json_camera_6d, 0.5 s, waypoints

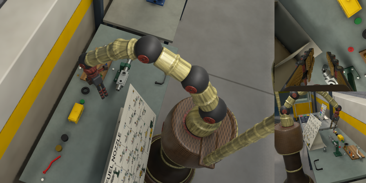R -212 8 1449, 17 60 78, -61 -56 56, 36. Base. Camera 1556, 9 -45 -89
{"arm": {"position": [-0.212, 0.008, 1.449], "rotation": [-0.772, 0.577, -0.268, -0.612, -0.558, 0.561], "gripper": 0.036}, "base": [0.000, 0.000, 0.000]}

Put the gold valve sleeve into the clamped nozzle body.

{"arm": {"position": [-0.256, -0.088, 1.621], "rotation": [-0.953, 0.246, -0.178, -0.301, -0.833, 0.464], "gripper": 0.036}, "base": [0.000, 0.000, 0.000]}
